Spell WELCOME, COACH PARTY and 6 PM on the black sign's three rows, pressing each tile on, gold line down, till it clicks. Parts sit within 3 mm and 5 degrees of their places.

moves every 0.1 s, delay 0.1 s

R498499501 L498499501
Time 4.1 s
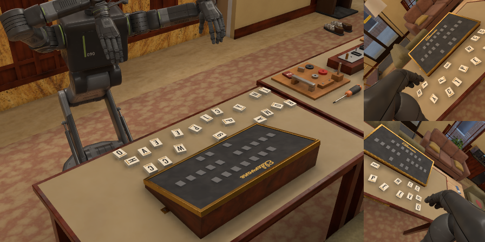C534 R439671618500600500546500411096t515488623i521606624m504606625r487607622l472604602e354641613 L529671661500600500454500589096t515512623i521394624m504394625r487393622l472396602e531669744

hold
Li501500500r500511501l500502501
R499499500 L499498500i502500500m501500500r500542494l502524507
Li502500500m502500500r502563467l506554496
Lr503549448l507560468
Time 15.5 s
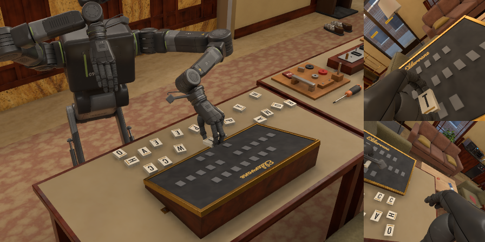C534 R442671566500600500537500407096t515488623i521606624m504606625r487607622l472604602e358641570 L527721547514598485436520574041t515482624i524427626m506427625r490458556l478458551e540672647

L472499450498501498500
L472500449498501498500
L473502451498501498500
L476504455498501498500
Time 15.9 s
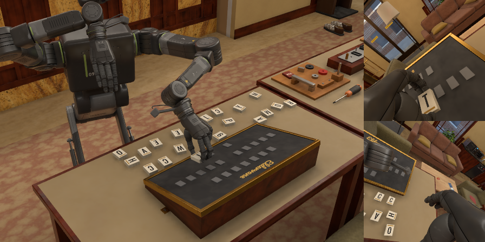C534 R442671566500600500537500407096t515488623i521606624m504606625r487607622l472604602e358641570 L516722526515597483437523574041t515482624i524427626m506427625r490458556l478458551e528673627

L482506465
L490506477
L496505488e486503489
hold
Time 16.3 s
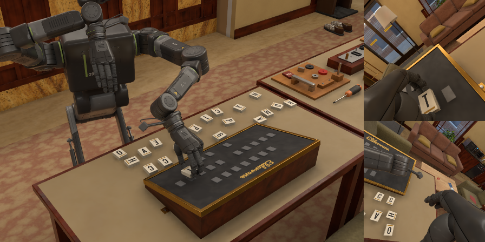C534 R442671566500600500537500407096t515488623i521606624m504606625r487607622l472604602e358641570 L509725512517597482438524574041t515482624i524427626m506427625r490458556l478458551e515676615

hold
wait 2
L500499501
hold
L500499502
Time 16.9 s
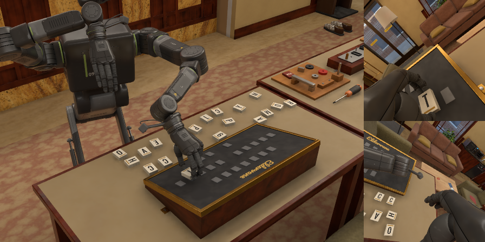C534 R442671566500600500537500407096t515488623i521606624m504606625r487607622l472604602e358640570 L509725512517597482438525574041t515482624i524427626m506427625r490458556l478458551e514676614

L500499503
hold
hold
L500499501
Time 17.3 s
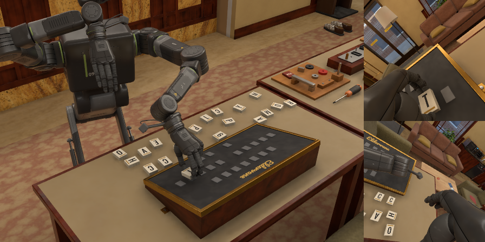C534 R442671566500600500537500407096t515488623i521606624m504606625r487607622l472604602e358641570 L510725512517597482438525574041t515482624i524427626m506427625r490458556l478458551e514676614

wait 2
L500502500
L500505500500501499500
L500507499
L500506499
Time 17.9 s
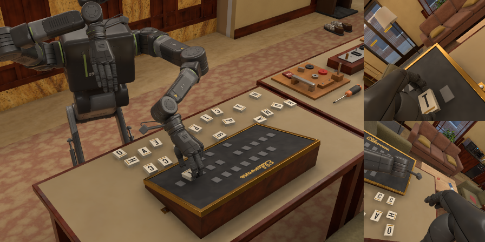C534 R442671566500600500537500407096t515488623i521606624m504606625r487607622l472604602e358640570 L510727512517597482439525575041t515482624i524427626m506427625r490458556l478458551e514677614

L500506500
L500504500
L500503500
L500503500
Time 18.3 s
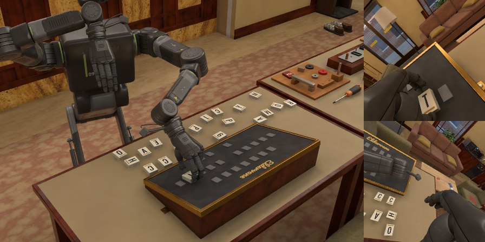C534 R442671566500600500537500407096t515488623i521606624m504606625r487607622l472604602e358640570 L510729511518597481439526575040t515482624i524427626m506427625r490458556l478458551e514678613

L500503500500500500500
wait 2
L500501501t501488498i499506499m500505499
L500499502t501500500i500501500m500501500
Lt500501500i500499500m500499500
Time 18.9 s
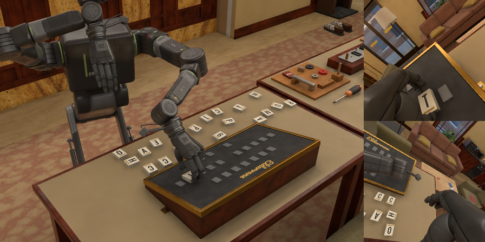C534 R442671566500600500537500407096t515488623i521606624m504606625r487607622l472604602e358641570 L510729511518597481439526575041t515483624i524427626m506427625r490458556l478458551e514678613

Lt500501500i500498500m500498500
L499498502t500501500i500498500m500498500
L499496502t500502500i500497500m500497500
L498490502t500507500i500491500m500492500r500500503l500501503
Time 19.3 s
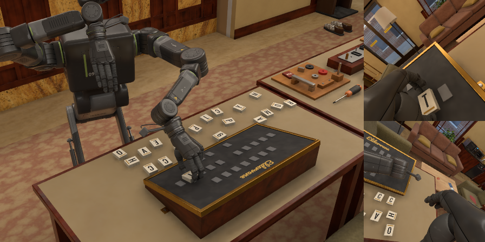C534 R442671566500600500537500407096t515488623i521606624m504606625r487607622l472604602e358641570 L510729512517597481439525575046t515485624i524424626m506424625r490458556l478458551e514678614

L497485505t500509500i500488500m500489500r500501504
L492487511502500503500i500491500r501503504l501502506
L487495517505501505500t500503500r500501505
L485502519507501507500r500500504l500500503
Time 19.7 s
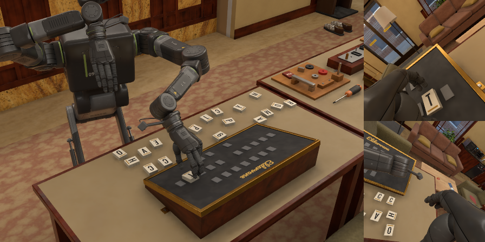C534 R442671566500600500537500407096t515488623i521606624m504606625r487607622l472604602e358640570 L508725514515597483438523575066t515494624i524413626m507413625r490460561l478460556e515676615

L487507518507501506500r500499503l500500502e505498505
L493510511504500504500r500500502
L498512503r500500502l501500501
L502518498l501500501
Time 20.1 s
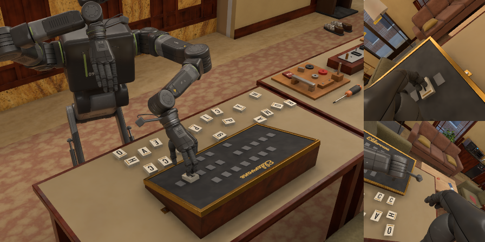C534 R442671566500600500537500407096t515488623i521606624m504606625r487607622l472604602e358640570 L503727520508599489438514577067t515494624i524412626m506413625r490460565l478461559e518675617

L504525497
L504525497m500499501
L503525498m500497501
hold
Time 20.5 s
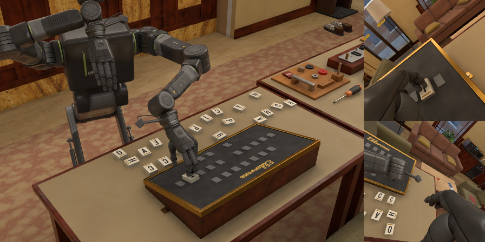C534 R441671567500600500537500407096t515488623i521606624m504606625r487607622l472604602e358641570 L504728519510598485438518576064t515494624i523414625m506415624r490460566l479461559e517677616

L503524499m501496502
Li501496501m501494502
R498501495 L502516501
R490503492 L499503504i501495501m502493502
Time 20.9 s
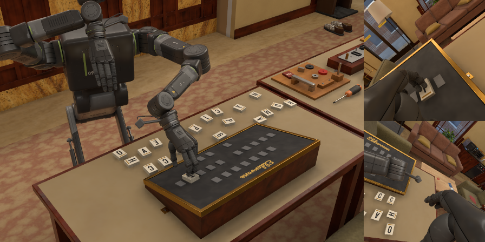C534 R441671567500600500537500407096t515488623i521606624m504606625r487607622l472604602e358641570 L504728519511598484438519576064t515494624i523415625m506416624r490460566l479461559e517677616

R476505489501502500500 L496493506506496504500i501496500m502493502e497491498
R459506490500503500500 L492485509504487505500i501497500e491488494
R447507493500503500500 L484483513502477505500i500501500e483487490
R442507496500502500500 L476488519501469505500m499503499
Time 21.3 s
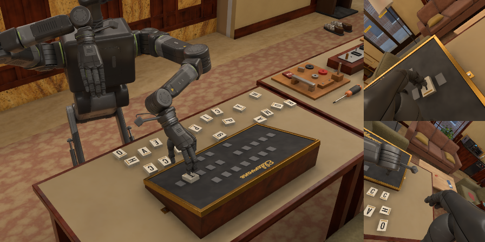C534 R430674562500600500534500406096t515488623i521606624m504606625r487607622l472604602e348644569 L502725521507599490429512569070t515494624i524410626m508408627r490460566l479461559e517675616

R442509495500503500500 L472495521501464504500m499504499
R444510493500503500500 L473502520501462504500i500501500
R446511492500503501500 L474507519501461504500
R446512492500503501500e451525522 L475510519501461504500e462509481
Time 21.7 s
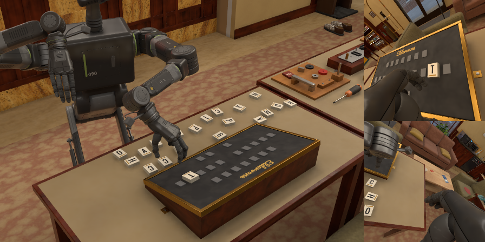C534 R406678559501600500531500405096t515488623i521606624m504606625r487607622l472604602e326653573 L491724529505600494404506526067t515494624i524412626m507412626r490460566l479461559e506673609

R447512493500503501500e453526527 L475512519502461504500e460507484
R447512494500503500500 L476514518502461503500e459512485
R447514494 L479516516502463503500e461512488
R447516493500503501500 L482519514502466502500e462507491
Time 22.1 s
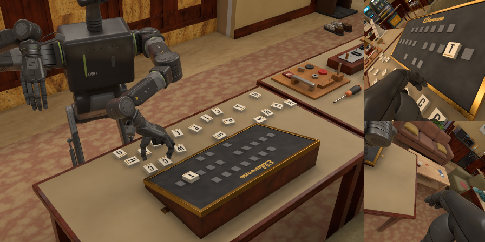C534 R384684556501600500526500404096t515488623i521606624m504606625r487607622l472604602e306664583 L480729537502600498404501471067t515494624i524412626m507412626r490460566l479461559e490677602

R451518493500503501500 L488518511502474501500e470505495
R456520494500503501500 L493517507501486501500e482507496
R467519496 L498512504500494501500
R481515498 L499506502
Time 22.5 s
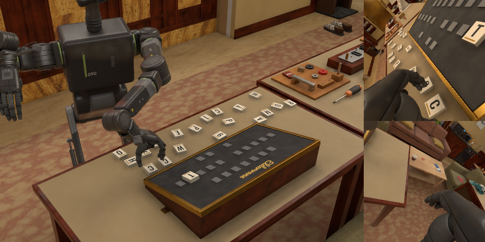C534 R364692553500600501523501403096t515488623i521606624m504606625r487607622l472604602e292676598 L475737540501600500418500443067t515494624i524412626m507412626r490460566l479461559e479680599

R492510500 L500501502
hold
hold
hold
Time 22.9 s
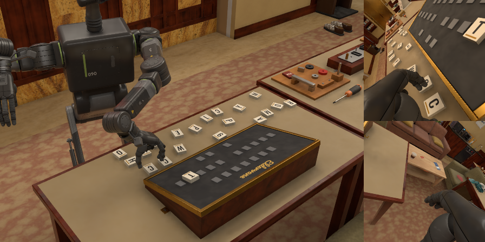C534 R360696552500600501523501403096t515488623i521606624m504606625r487607622l472604602e289680604 L475738540500600500418500443067t515494624i524412626m507412626r490460566l479461559e479681599

hold
hold
R501497502
hold
R501498502
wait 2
L501507502t500495500i500504500m500505500
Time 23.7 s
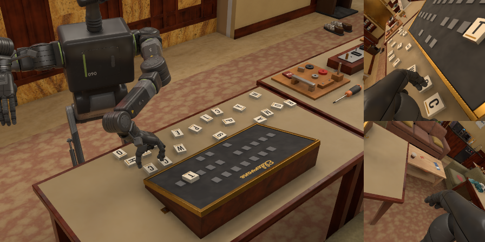C534 R360695552500600501523501403096t515488623i521606624m504606625r487607622l472604602e289680604 L475738540500600500418500443067t515494624i524412626m507412626r490460566l479461559e479681599

L501515502
L501517502501500500500t500495500i500504500m500505500
L500512501t500496500i500504500m500505500
L500507501t500496500i500504500m500505500
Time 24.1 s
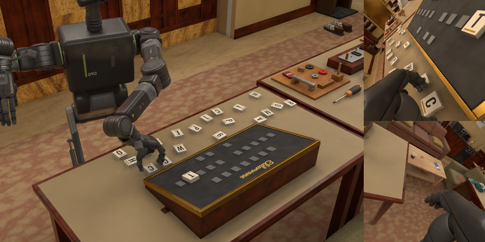C534 R360695552500600501523501403096t515488623i521606624m504606625r487607622l472604602e289680604 L475742540500600500418500443058t515489624i524416626m507417626r490460566l479461559e479684599

L500503501t500496500i500505500m500506500e499507501
L501501502t500496500i500505500m500506500
Lt500496500i500505500m500506500
L501499501t500496500i500506500m500506500
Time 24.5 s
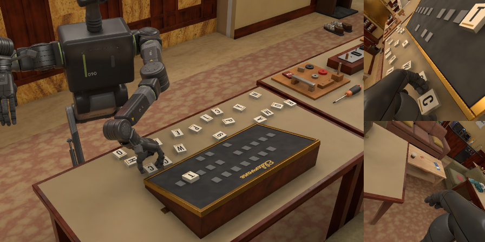C534 R360695552500600501523501403096t515488623i521606624m504606625r487607622l472604602e289680604 L475745540500600501418501443047t515485624i524422626m507424626r490460566l479461559e478686599

Lt500496500i500506500m500506500
Lt500496500i500506500m500506500
Lt500496500i500506500m500506500
Lt500501500i500506500m500501500
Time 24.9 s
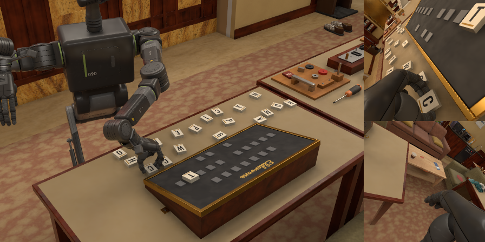C534 R360695552500600501523501403096t515488623i521606624m504606625r487607622l472604602e289680604 L475745540500600501418501443035t515480624i524429626m507431626r490460566l479461559e478686599

Li500507500m500500499
Lt500490499i499504499m500505498
Lt501479496i499506498m499510497r500500497l500500497
L501498501t502473493i498509496m499512496
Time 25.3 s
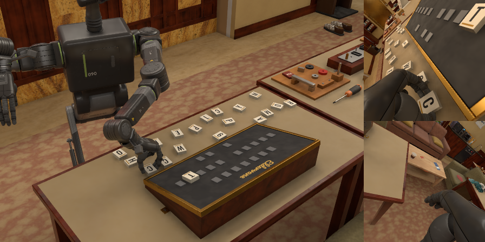C534 R360695552500600501523501403096t515488623i521606624m504606625r487607622l472604602e289680604 L475745540500600501418501443033t515482625i524434626m507433625r490460566l479461559e478686599

L501490501i498511496r500500497
L503480502t502475493i498512496m500513495r500500497l501499498
L516472505498500499500l501499498e520479504
L531469508497499498500r500500497l501499498e533474509
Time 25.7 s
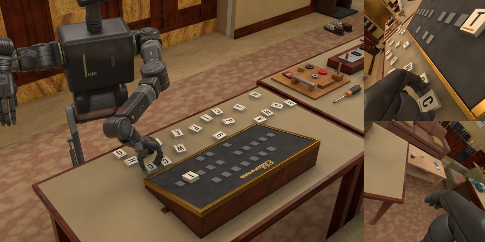C534 R360695552500600501523501403096t515488623i521606624m504606625r487607622l472604602e289680604 L475741540500600501418501443030t515479624i523433625m506433625r490460562l479460556e479684599

L544471510496499498500l500500498e539471511
L549477511496499498500r500499497l500500498e539475514
L552482511497499497500e536480516
L552485511497499497500i499512497m499514495r500499498l500499498
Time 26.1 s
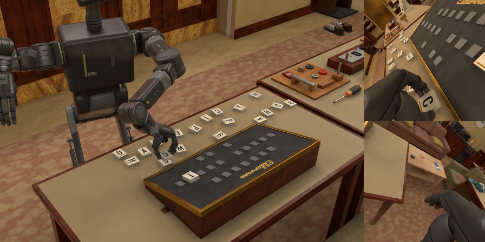C534 R360695552500600501523501403096t515488623i521606624m504606625r487607622l472604602e289680604 L491730543504600495419500442030t515479624i523433625m507433625r490459559l479460553e494673604

L553486511497499497500
L553488511496499497500e530487519
L553490510496499497500r499499499e525484520
L554490511496499497500e524487519
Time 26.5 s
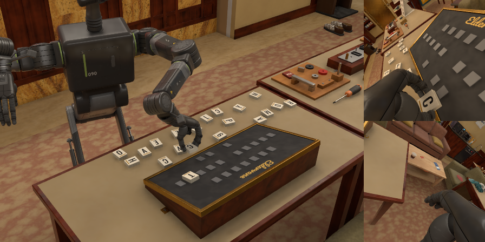C534 R360695552500600501523501403096t515488623i521606624m504606625r487607622l472604602e289680604 L513725547508599491419501441030t515479624i524433625m507434626r490459557l478459551e508668611

L554492511496499497500e524493520
L554494510496499497500e522498517
L555495510496499497500e520499517
L554498509496499497500
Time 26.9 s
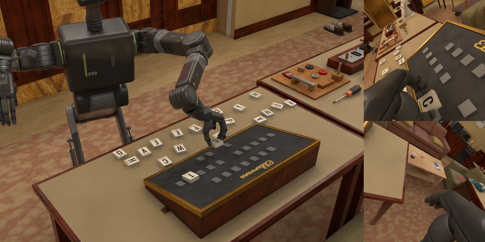C534 R360695552500600501523501403096t515488623i521606624m504606625r487607622l472604602e289680604 L535722551512598485420501440030t515479624i524433625m507434626r490458556l478459551e518664620

L551501508496499497500
L543507507497499498500
L531508504
L517508501
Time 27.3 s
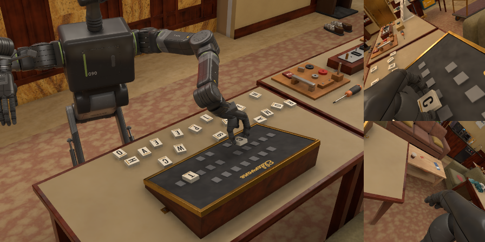C534 R360695552500600501523501403096t515488623i521606624m504606625r487607622l472604602e289680604 L556723554515597481421501439030t515479624i524433625m507434626r490458556l478459551e525666625

L506505500
hold
hold
hold
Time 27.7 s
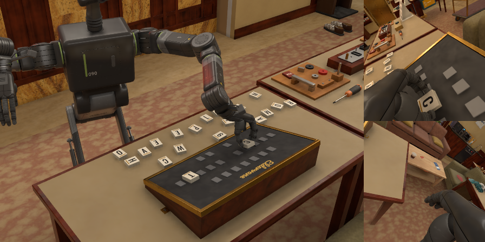C534 R360695552500600501523501403096t515488623i521606624m504606625r487607622l472604602e289680604 L560725554516597481421500438030t515479624i524433625m507434626r490458556l478459551e525668625

L500502500501500500500
L500505499502500500500
L500507498502500500500
L500506499
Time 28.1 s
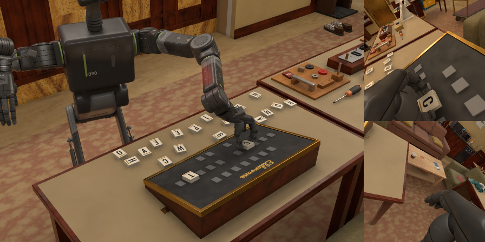C534 R360695552500600501523501403096t515488623i521606624m504606625r487607622l472604602e289680604 L560727553516597482421502438030t515479624i524433625m507434626r490458556l478459551e524669624

L501506500
L502505500
L501505500500500500500
L501502500
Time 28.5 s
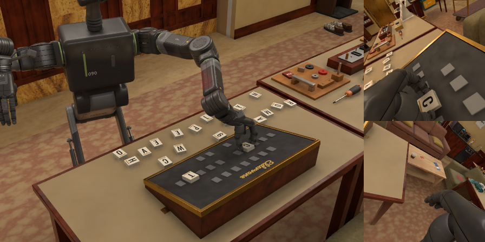C534 R360695553500600500523501403096t515488623i521606624m504606625r487607622l472604602e289680604 L560729553516597483421502438030t515479624i524433625m507434626r490458556l478459551e524671623

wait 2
L500500500t502481496i499509498m499511496
L500499501t500494499i500503499m500504499
L500498501t500501500i500499500m500499500
Lt500501500i500499500
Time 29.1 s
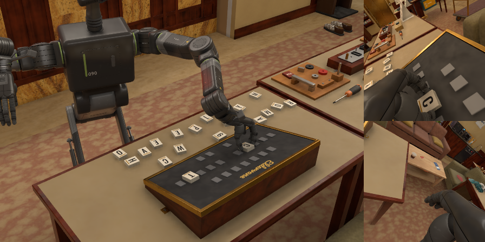C534 R360695552500600501523501403096t515488623i521606624m504606625r487607622l472604602e289680604 L560729553516597483421502438032t515480624i524433626m506433626r490458556l478459551e523671623

Lt500501500i500498500m500498500
L500497501t500502500i500498500m500498500
L499491503t500505500i500493500m500493500r500501501l500501501
L497485503t500509500i500489500m500488500r501503503l500501504
L491485498497500503500t500513500i500485500m500485500r500501506l500501503
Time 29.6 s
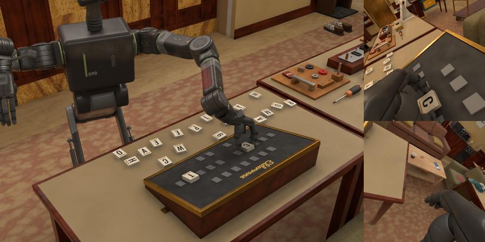C534 R360695552500600501523501403096t515488623i521606624m504606625r487607622l472604602e289680604 L560728553516597483421502439039t515483625i524428626m506429626r490458557l478459552e524670623

L484490492493501506500i500488500m500488500r500500504l501501506
L480497488491501507500t500504499m500494499r500501503l501501504
R501499501 L482501487492501507500r500500502l501501503
L490507490495501504500t500499500r500500502
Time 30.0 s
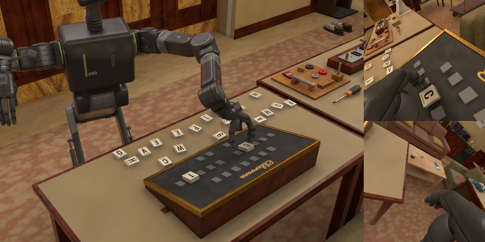C534 R360695552500600501523501403096t515488623i521606624m504606625r487607622l472604602e289680604 L554723550510596475421493439067t515495624i524413626m507413626r490460562l479461558e525668624

L498512495r500500502l500500501
L502517497r500500502l500500501
L504524496
L504524496i500501500r500499501
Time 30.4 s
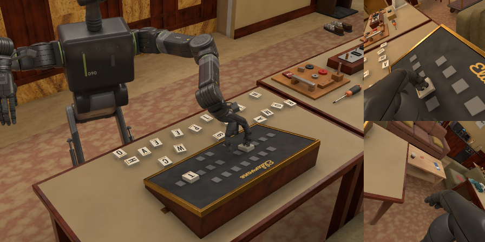C534 R360695553500600500523500403096t515488623i521606624m504606625r487607622l472604602e289680604 L552725547508595471421488440066t515494624i524412625m506413625r490460565l479461559e524670623

L504524496500501504500m500499501
Lm500498502
hold
Li500499501
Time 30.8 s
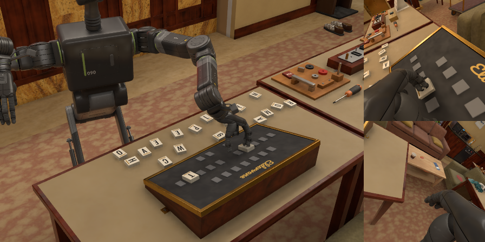C534 R360695553500600500523500403096t515488623i521606624m504606625r487607622l472604602e289680603 L552725547511595472421491439065t515494624i524413625m506414624r490460566l479461560e522671622

L501515498m500497503
L499502500m500496503e507493509
L501492509499506504500e515485517
L506485521501512501500
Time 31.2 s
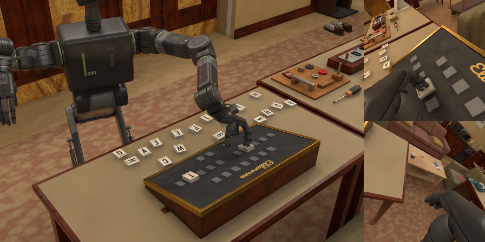C534 R360695553500600501523501403096t515488623i521606624m504606625r487607622l472604602e289680603 L552725547509596473421490439066t515494624i524412625m506413625r490460566l479461560e523670622

L514483538503519498500
L520488550505525496500m500501499
L526497557506529495500
L528503557506531494500m500501499e532500574
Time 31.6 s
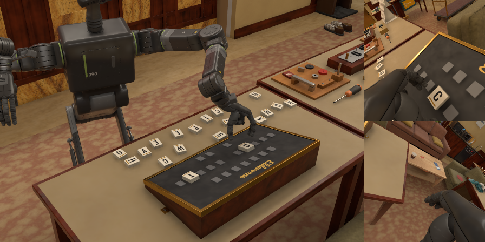C534 R360695552500600501523501403096t515488623i521606624m504606625r487607622l472604602e289680604 L556720559506597475409495460067t515494624i524412626m506411627r490460566l479461560e535664640

L529505557507531495500m500501499
L528506556507531495500
L528507557507531496500
L528508556506531497500
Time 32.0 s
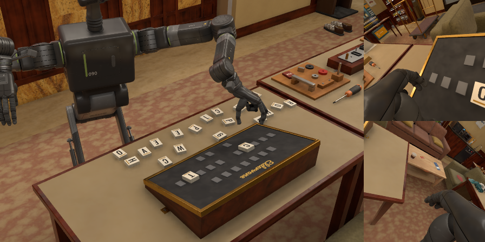C534 R360695552500600501523501403096t515488623i521606624m504606625r487607622l472604602e289680604 L568722583504598483400504502066t515494624i524412626m506413625r490460566l479461560e546667671

L528509556507531497500
L529511556507532497500
L529512555506532498500
L529513554506531499500
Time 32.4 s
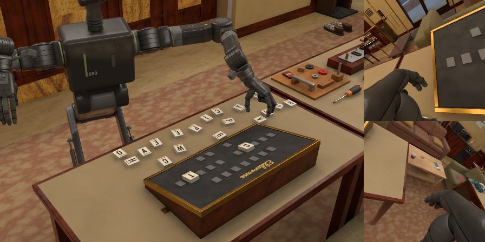C534 R361695553500600500523501403096t515488623i521606624m504606625r487607622l472604602e289680604 L579726606502600490411506546066t515494624i524412626m506413625r490460566l479461560e546681701

L527516551506530499500
L524518546505529499500
L519519536504522499500
L511516521503512499500
